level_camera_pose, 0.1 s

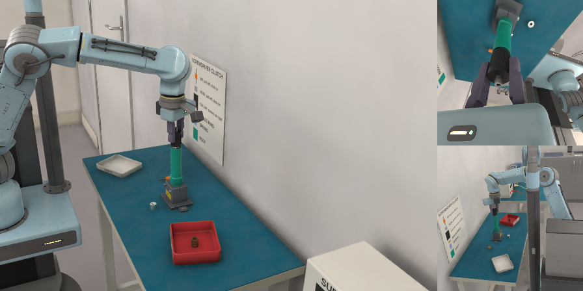R -106 466 1080, -1 100 1, -52 0 -86, 27. Base. Camera 669, 1 41 91, 100 -3 0
R473616520499600501448500414027 B500500500

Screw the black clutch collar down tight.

R473617520499600501422499437000
